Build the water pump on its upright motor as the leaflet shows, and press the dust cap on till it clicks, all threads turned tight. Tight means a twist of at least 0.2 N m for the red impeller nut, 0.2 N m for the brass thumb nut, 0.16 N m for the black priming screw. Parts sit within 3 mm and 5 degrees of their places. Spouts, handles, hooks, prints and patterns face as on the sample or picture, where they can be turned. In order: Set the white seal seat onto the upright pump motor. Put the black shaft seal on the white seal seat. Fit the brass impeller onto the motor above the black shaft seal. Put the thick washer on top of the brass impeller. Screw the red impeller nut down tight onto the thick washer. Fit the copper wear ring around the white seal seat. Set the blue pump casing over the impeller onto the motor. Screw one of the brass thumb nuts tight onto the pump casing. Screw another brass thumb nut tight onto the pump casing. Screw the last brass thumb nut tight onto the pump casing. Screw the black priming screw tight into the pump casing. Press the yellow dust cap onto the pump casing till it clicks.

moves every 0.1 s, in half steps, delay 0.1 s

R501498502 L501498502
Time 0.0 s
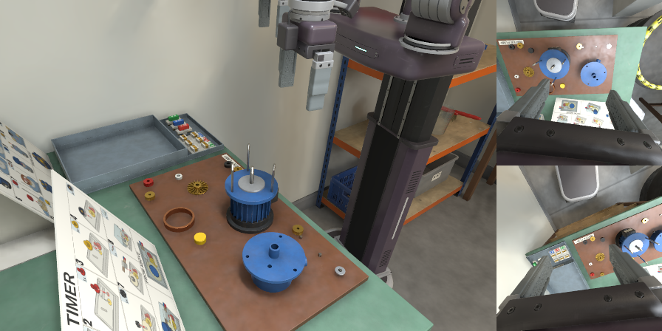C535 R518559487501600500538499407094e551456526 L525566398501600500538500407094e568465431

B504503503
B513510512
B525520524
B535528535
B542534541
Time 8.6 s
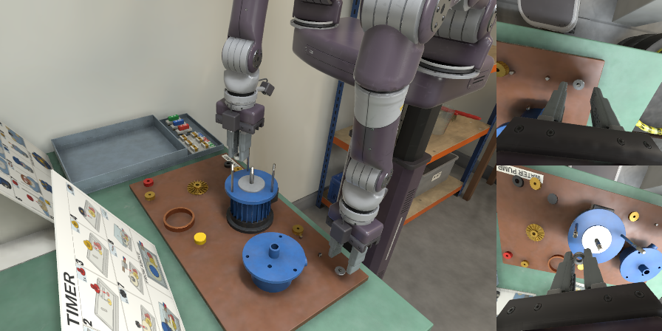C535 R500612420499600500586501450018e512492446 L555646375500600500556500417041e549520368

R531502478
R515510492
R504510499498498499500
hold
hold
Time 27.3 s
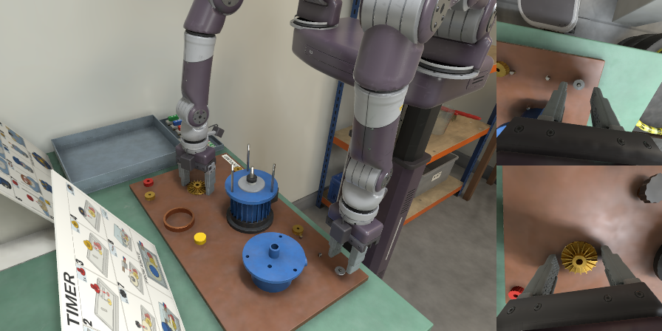C535 R470655444500600500588500453056e485531457 L554646375500600500556500417041e549519368

R502498501500500500490
R501496502500500500490
R501482502500500500490
R500462500
R502432499500496500500
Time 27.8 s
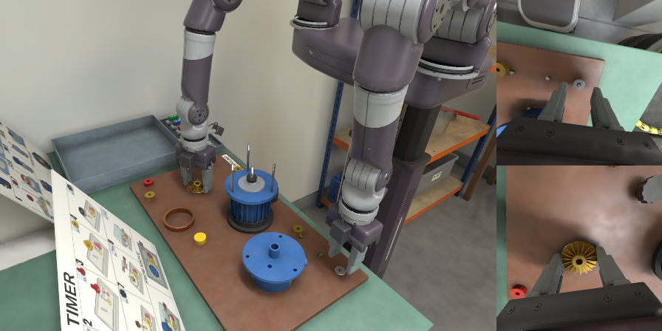C535 R470653444500600500588500453055e485530457 L554646375500600500556500417041e549520368

R507404498500490500500
R512390493500484500500
R520386487500478500500
R531390480501476498500
R542396470502476499500
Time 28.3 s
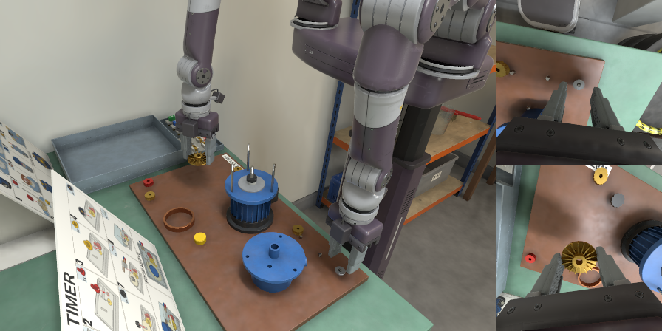C535 R473627441499600499594500465055e490507458 L554646375500600500556500417041e549520368

R555406460501478498500
R568418451500476500500
R579434444500476500500
R586452439501476498500
R586478439501476498500
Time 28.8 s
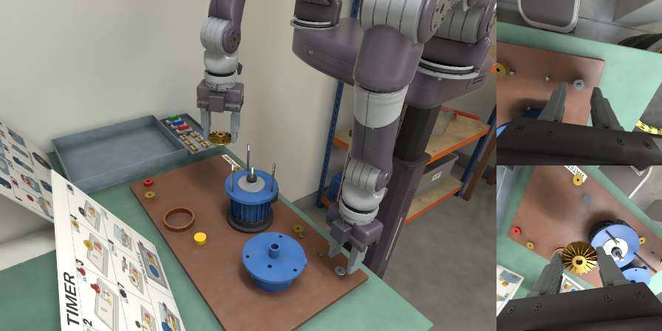C535 R490605429499600500599501486055e507487455 L554646375500600500556500417041e549520368

R584500441499478498500
R565528454499482498500
R541546472499486498500
R520544487498492499500
R507530498
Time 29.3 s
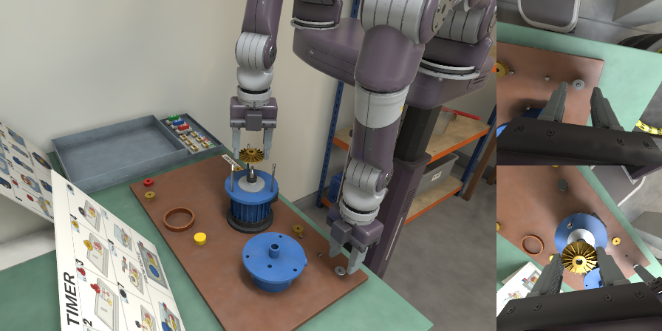C535 R506611417500600500600500503055e518490446 L554647375500600500556500417041e549520368

R503514503
hold
R501498502
hold
hold
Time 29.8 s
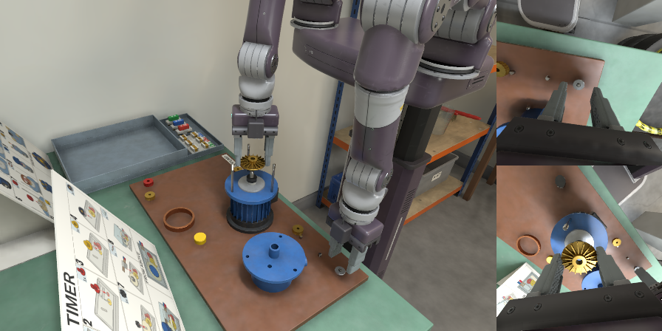C535 R507614417500600500600500503055e518493444 L555646375500600500556500417041e549519368

R499500504
R501504504
R501506504
R501508502
R499508502
R499510502
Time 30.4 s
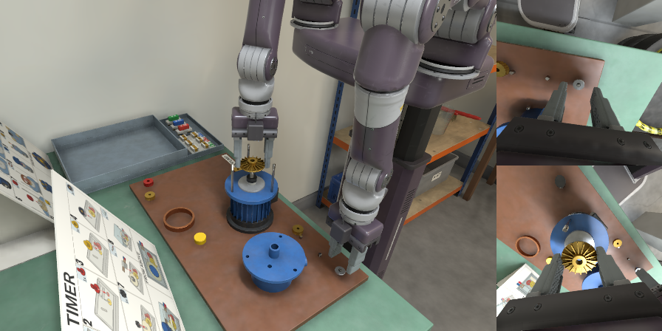C535 R507615417500600500600500503055e518495443 L554646375500600500556500417041e549520368

R501510502
R501510502
R501508502
R501508504
R501508504
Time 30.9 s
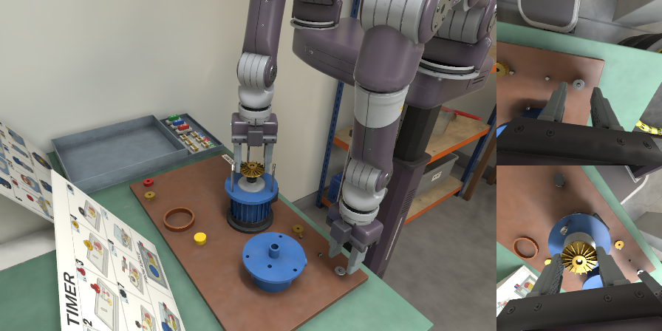C535 R507619417500600500600500503055e517498442 L554647375500600500556500417041e549520368

R501510502
R501510502
R499508502
R499508504
R501510502
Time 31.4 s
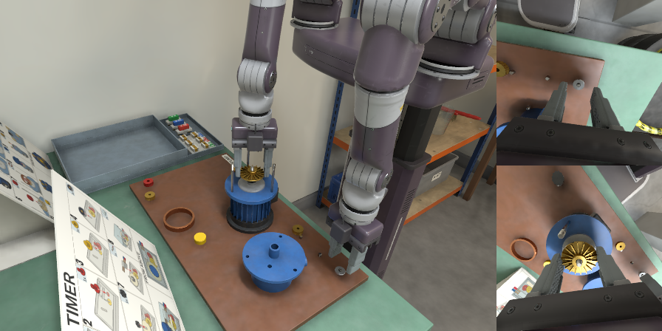C535 R507622417500600500600500503055e517500441 L554647375500600500556500417041e549520368

R501510502
R501508502
R501506504
R499498502
hold
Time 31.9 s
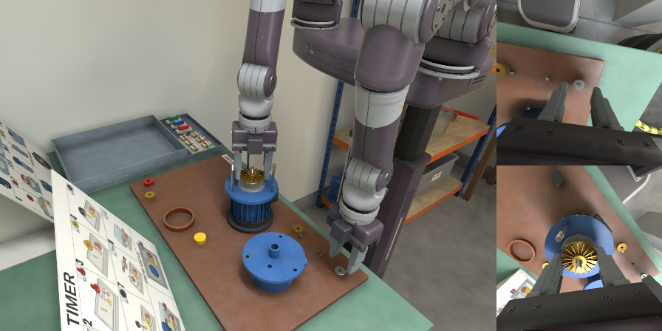C535 R507623417500600500600500503055e517502440 L555646375500600500556500417041e549520368

hold
hold
hold
hold
R501498504500500500511 L499506502
R501496504 L499516504
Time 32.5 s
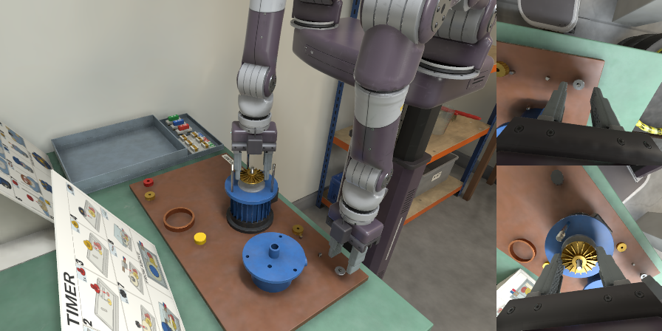C535 R507623417500600500600500503055e517502440 L554646375500600500556500417041e549520368

R499482504 L501522504
R497466503 L501524504
R482450512500502500500 L499522502
R463446521500506500478 L501518502
R434462533500510500500 L499510502
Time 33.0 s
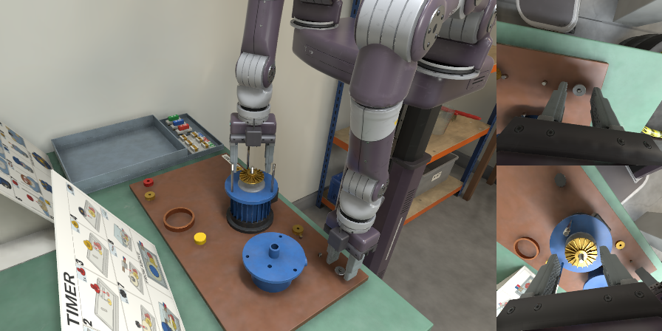C535 R505617417500600500600500503066e516496443 L554652375500600500556500417041e548526368

R411484543500512500500 L499504504500500500460
R399506548500512500500
R394520549502514501500 L499500502
R398530550502514501500
R400536550501514502500
